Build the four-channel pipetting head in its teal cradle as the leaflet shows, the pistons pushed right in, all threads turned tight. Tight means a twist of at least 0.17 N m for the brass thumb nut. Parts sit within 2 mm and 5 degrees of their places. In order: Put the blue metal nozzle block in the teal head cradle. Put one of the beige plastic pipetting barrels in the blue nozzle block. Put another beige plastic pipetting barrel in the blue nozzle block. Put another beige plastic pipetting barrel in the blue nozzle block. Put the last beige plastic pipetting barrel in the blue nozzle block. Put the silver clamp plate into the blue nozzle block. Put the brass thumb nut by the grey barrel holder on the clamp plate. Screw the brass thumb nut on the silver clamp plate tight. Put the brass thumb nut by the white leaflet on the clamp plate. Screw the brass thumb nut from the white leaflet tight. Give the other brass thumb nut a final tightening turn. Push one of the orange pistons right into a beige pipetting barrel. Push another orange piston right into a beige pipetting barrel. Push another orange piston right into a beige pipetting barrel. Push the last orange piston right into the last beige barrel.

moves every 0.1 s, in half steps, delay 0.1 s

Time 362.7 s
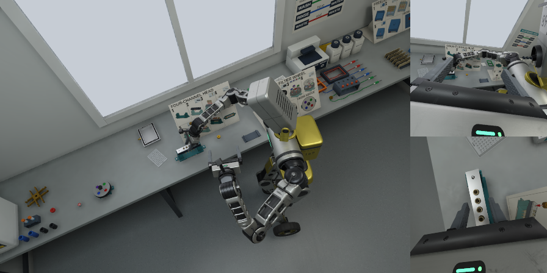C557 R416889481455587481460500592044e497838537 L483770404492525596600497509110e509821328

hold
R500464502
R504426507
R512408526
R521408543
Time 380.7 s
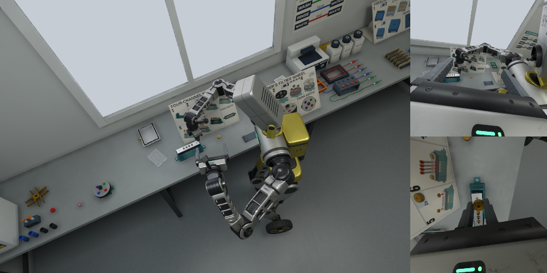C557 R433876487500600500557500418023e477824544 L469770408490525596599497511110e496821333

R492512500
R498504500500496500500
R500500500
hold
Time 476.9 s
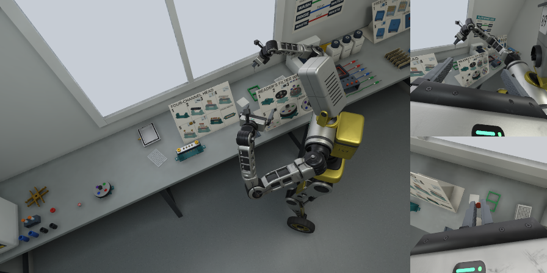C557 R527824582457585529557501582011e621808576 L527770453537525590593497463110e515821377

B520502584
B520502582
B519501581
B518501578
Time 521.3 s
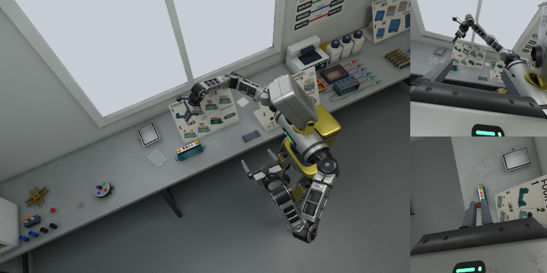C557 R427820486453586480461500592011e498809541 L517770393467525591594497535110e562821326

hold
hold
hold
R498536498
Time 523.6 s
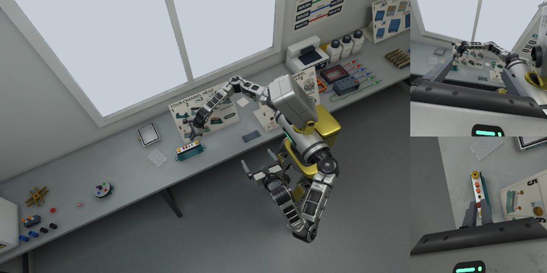C557 R424870484452586480462500592011e503822544 L517770393467525591594497535110e562821326

R476506491
R487508495
R496514499
R500518500
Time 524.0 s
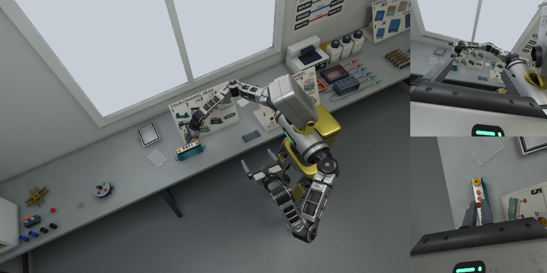C557 R419871482453586480462500592011e499824540 L516770393467525591594497535110e562821326

R500518500
R500512500
hold
hold
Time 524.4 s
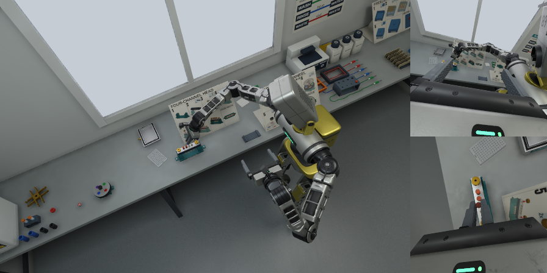C557 R418875481452586480462500592011e499825539 L516770393467525591594497535110e562821326

hold
R500522500
R500544500
R500550500
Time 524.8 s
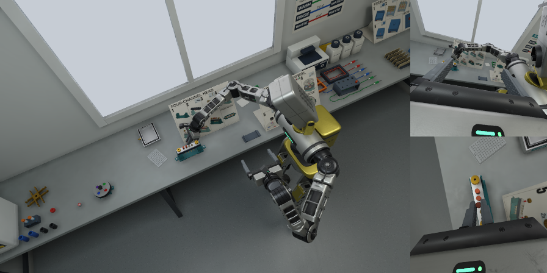C557 R419878481453586480462500592011e499826539 L517770393467525591594497535110e562821326

R500538500
R502522500
Re498494500
R500502500500500500500
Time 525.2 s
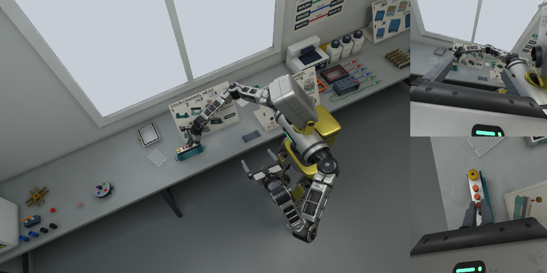C557 R419884481452586480462500592011e500829538 L517770393467525591594497535110e562821326

hold
R500502500500500500512
hold
hold
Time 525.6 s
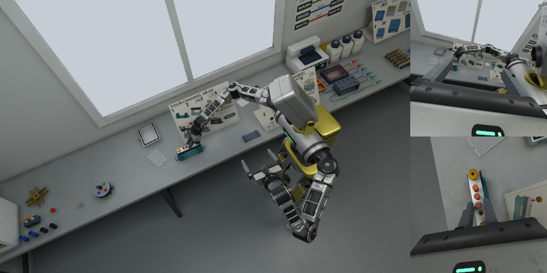C557 R419885481452586480462500592023e499827539 L516770393467525591594497535110e562821326

R500500500
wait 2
R500466500
R500432500500502500500
R502408502500504500500
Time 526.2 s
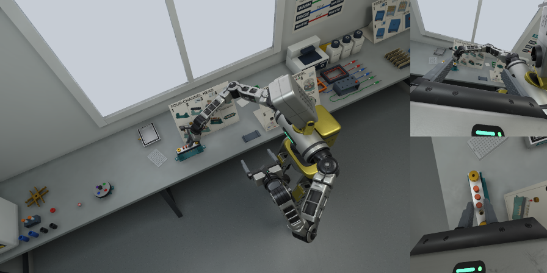C557 R419883481452586480462500592023e499827539 L516770393467525591594497535110e562821326

R505402503500504498500
R509400506500506498500
R512400508
R516400509502504500500
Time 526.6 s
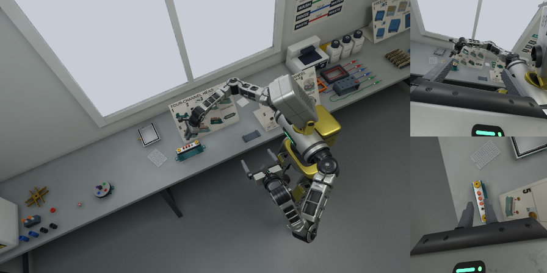C557 R420859482452586482465500594023e499821541 L516770393467525591594497535110e562821326

R518400509502506498500
R520402508500506498500
R518410510500504498500
R516432509502504500500
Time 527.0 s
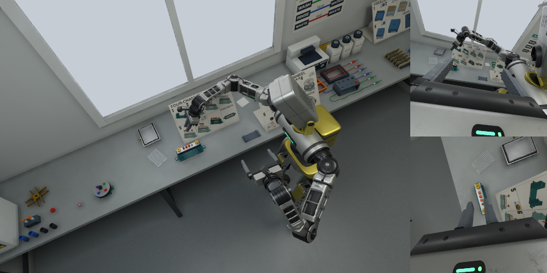C557 R424838484452586484469500595023e499815542 L516770393467525591594497535110e562821326

R511454506
R506478501500502500500
hold
R500500500
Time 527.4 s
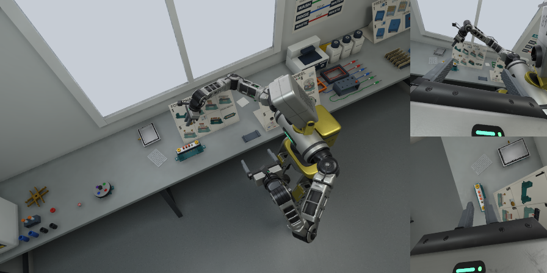C557 R426829485452586485471500596023e498812541 L517770393467525591594497535110e562821326

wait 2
B499500496
B497500490
B495500483
B494500477
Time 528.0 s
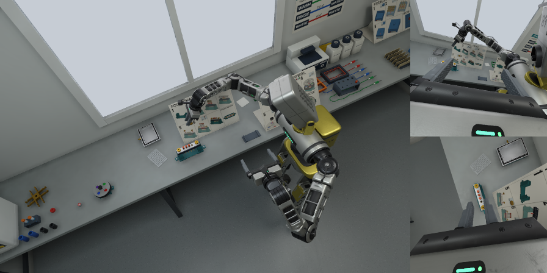C557 R427829488452586486472500596023e500812543 L516770394468525591594497534110e561821327

R500500502 B492500470
B490500463
L500500502 B488501457
R500500502 B487501451
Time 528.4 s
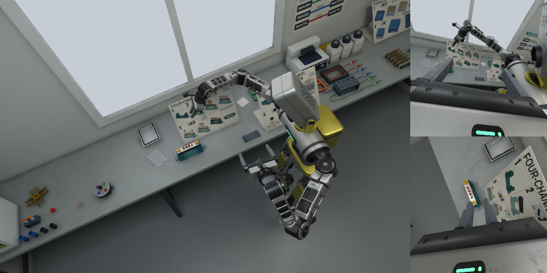C557 R435829503451586490481500598023e512812551 L515770401476525594597497526110e554821331

B486501445
R500500502 B484501440
L500500502 B483501436
B482501431
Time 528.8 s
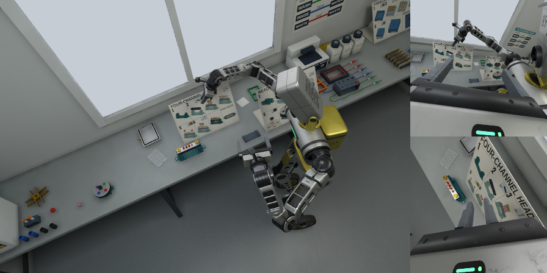C557 R452829529450586498497500600023e536812564 L514770416491525596599497510110e541821340

B481501427
B480501424
R502500502 B479502421
B478502418
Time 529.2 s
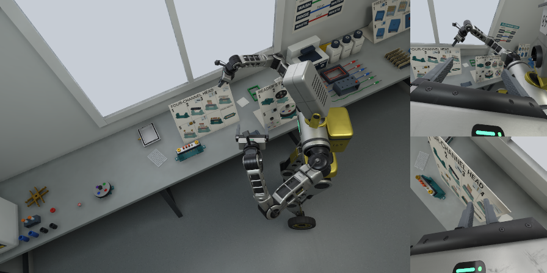C557 R480829559450586509518500598023e570812575 L517770435512525596599497488110e527821355

L500500500 B478502417
B478501416
B477501415
B477502415
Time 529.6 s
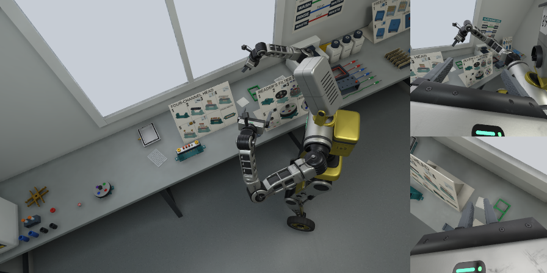C557 R521829584454586521542500591023e612812578 L526770455536525590593497464110e516821375

B477502416
B478502417
B479502418
B479502420
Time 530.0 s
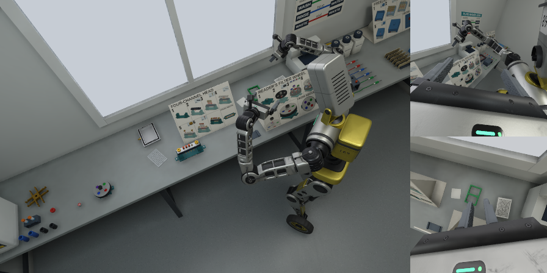C557 R568829599461586532563500577023e654812570 L540770473557525578581497441110e510821398

B480501423
B480501427
B482501431
B483501435
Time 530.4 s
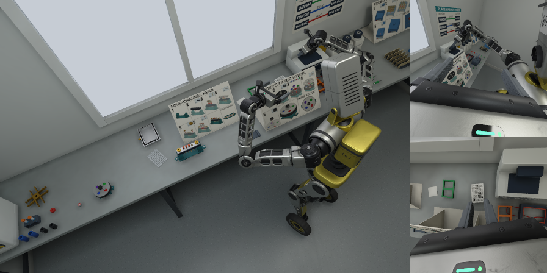C557 R612829602469586540580500560023e689812554 L556770486574525563565497424110e509821420

R498500500 B484501440
R498500500 B485501445
B487501450
L498500498 B488500456
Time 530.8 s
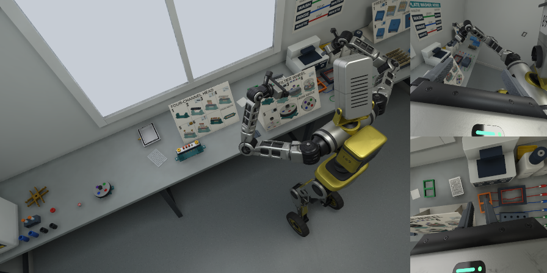C557 R643829598476586545588500547023e714812536 L568770493583525550552497415110e512821437

R498500500 B490500463
R498500500 B492500469
B494500475
L498500500 B495500482
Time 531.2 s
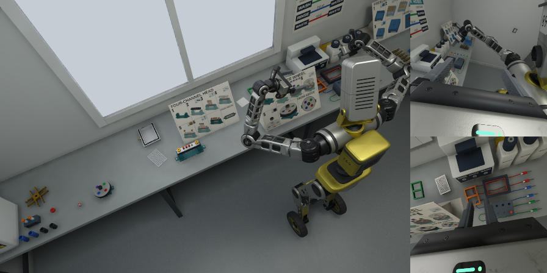C557 R668829591483586548594500534023e727812522 L580770496589525538540497408110e516821447

R496500501 B497500490
hold
hold
R500502500 L498500500
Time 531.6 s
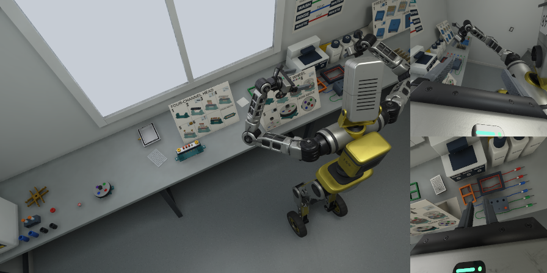C557 R674829588485586548595500531023e731812518 L583770497590525535536497407110e517821450

hold
hold
hold
R502504500500502500500
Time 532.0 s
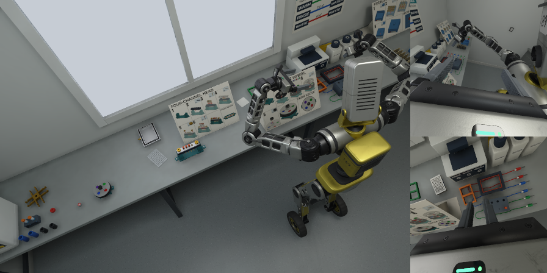C557 R674829588485586548595500531023e731812518 L583770497590525535537497407110e517821450

R518528498500508500500
R536556497500516500500
R553578497500522500500
R556586497500524500500
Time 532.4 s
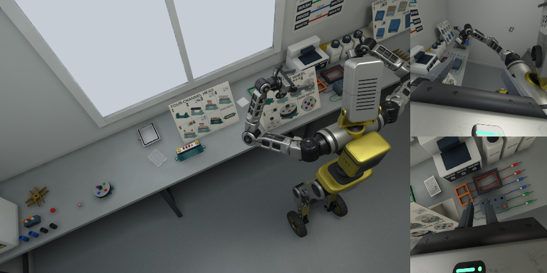C557 R679837588489586549597500523023e734813515 L583770497590525535537497407110e517821450

R558588494502526500500
R558588494502526500500
R558588496500526502500
R556588497500526502500
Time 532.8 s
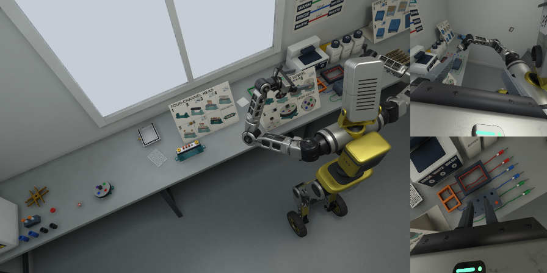C557 R692857587498586551600500504023e741814507 L583770497590525535537497407110e517821450

R556586495502526500500
R550582494502524498500
R538566496500518500500
R524548497500512500500
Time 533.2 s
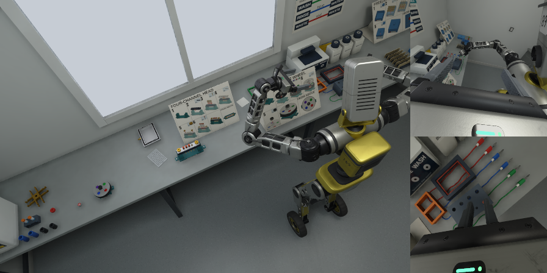C557 R703875586508586551599500485023e744815503 L583770497590525535537497407110e517821450

R512524498500506500500
hold
hold
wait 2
R499520506
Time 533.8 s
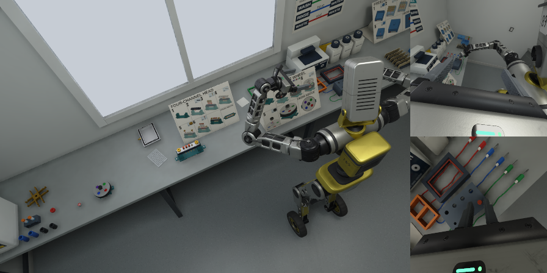C557 R705879586509586551598500482023e744816503 L583770497590525535537497407110e517821450

R500538512
R500544510
R501536506
R500528502
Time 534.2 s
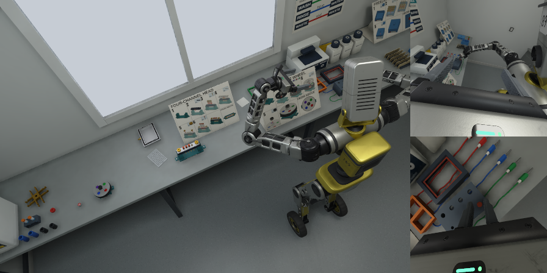C557 R705886587509586551598500482023e742819504 L583770497590525535537497407110e517821450

R500524500500502500500
R500514500
hold
hold
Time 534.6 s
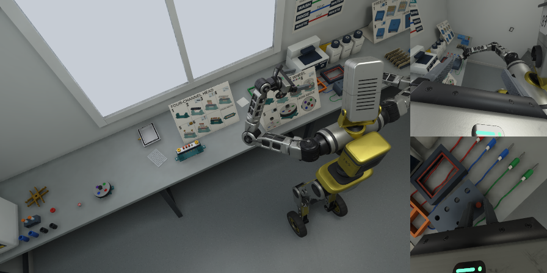C557 R705891588510586551598500481023e741821505 L583770497590525535537497407110e517821450

R500500500500500500477
hold
hold
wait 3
R500474500
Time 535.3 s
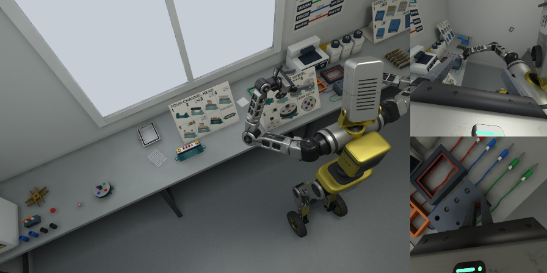C557 R705890588510586551598500481011e741821505 L583770497590525535537497407110e517821450

R500448500
R500432500
R498428500500498500500
R490414500500490500500
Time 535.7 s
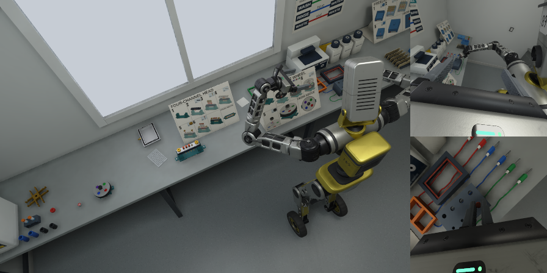C557 R705883588510586551598500481011e743818504 L583770497590525535537497407110e517821450

R476402501500480500500
R461398500500474500500
R451402500500470500500
R445404501500470500500
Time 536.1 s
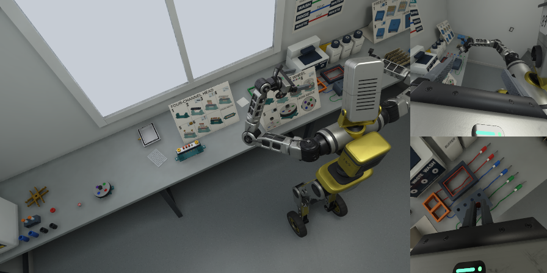C557 R701861588503585552600500493011e744813503 L583770497590525535537497407110e517821450

R443406500500470500500e481494526
R441406500500470500500e476492532
R441406500500468500500
R441408500500470500500
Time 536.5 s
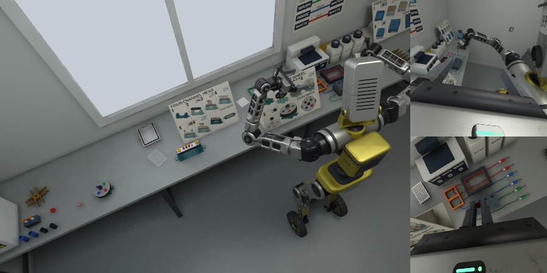C557 R690843587493585552599500513011e740812508 L583770497590525535537497407110e517821450

R443414500500472500500
R453434500500478500500
R465456499500484500500
R482478500
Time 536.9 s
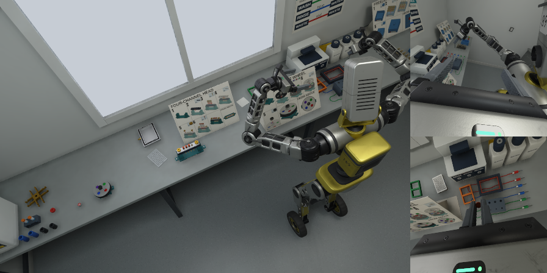C557 R677823587482586548593500536011e732811517 L583770497590525535537497407110e517821450

hold
R500500500500500502500
hold
hold
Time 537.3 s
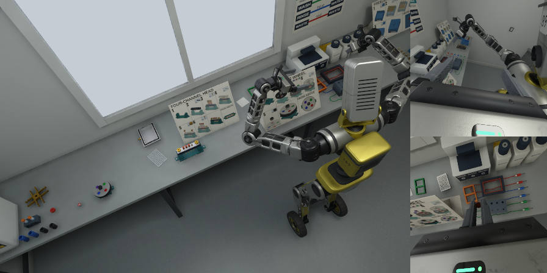C557 R674820587479585548592500539011e730810518 L583770497590525535537497407110e517821450

hold
B501500504
B503500510
B504500517
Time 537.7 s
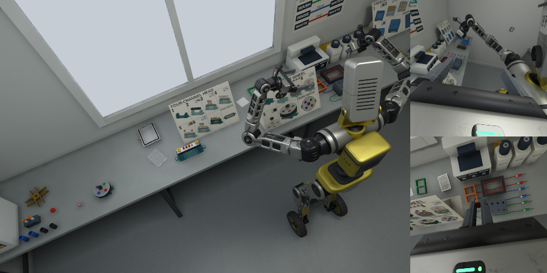C557 R673820588479585548592501540011e730810519 L582770497590525535537497407110e517821450

B506500523
R498500500 B508500530
B510500537
R496500501500498498500 L498500500 B511501544
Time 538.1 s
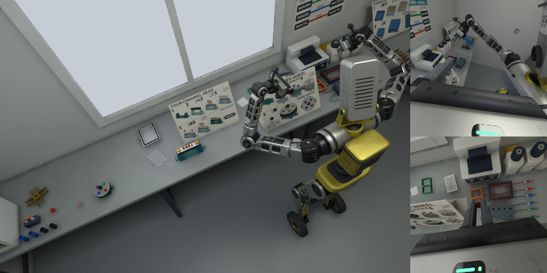C557 R662820592476585546589501546011e723810527 L577770495588525541543497410110e515821444

R498500500 L498500498 B513501549
B514501555
B516501560
R500500500 B517501565
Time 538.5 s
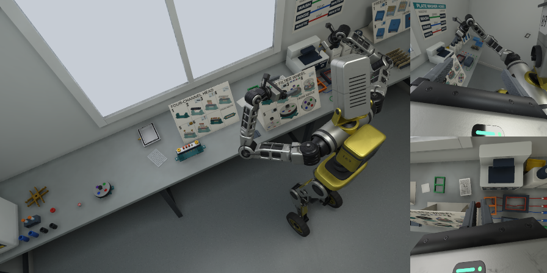C557 R630820599469586541579500561011e704810543 L563770489579525555558497418110e511821431

R498500498 B518501569
B519501573
B520501576
B520501579
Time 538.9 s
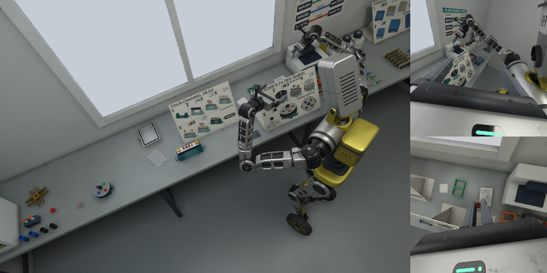C557 R590820601461586534565500576011e675810561 L547770479566525571574497432110e509821411

B521502581
L500500498 B522502583
B522502584
B522502585
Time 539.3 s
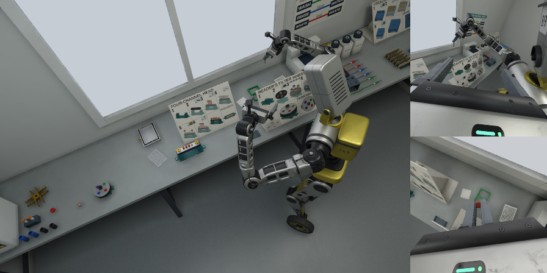C557 R544820592454586523544500590011e637810574 L532770463547525585588497452110e512821389

R500498500500500502500 B522502585
B522501585
B521501583
B521502581
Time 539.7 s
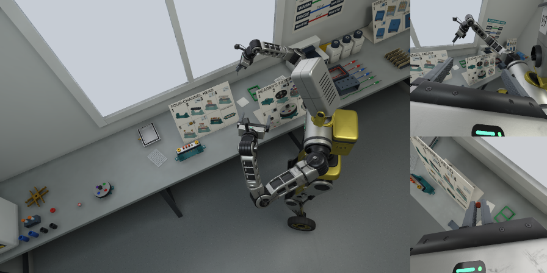C557 R505820574449585512523500597011e594810577 L523770446527525593596497473110e520821366

B520502579
B520502576
B519501573
B518501569
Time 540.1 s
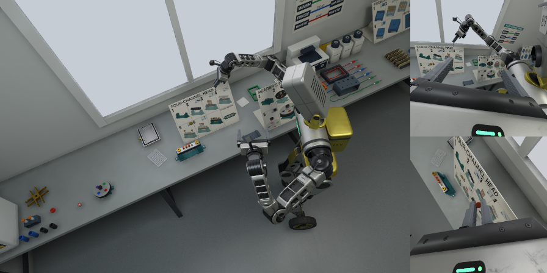C557 R466820542448585498497500600011e555810570 L516770423501525597600497499110e534821348

B516501564
B515501559
R502500502 B514500554
L500500502 B513500549
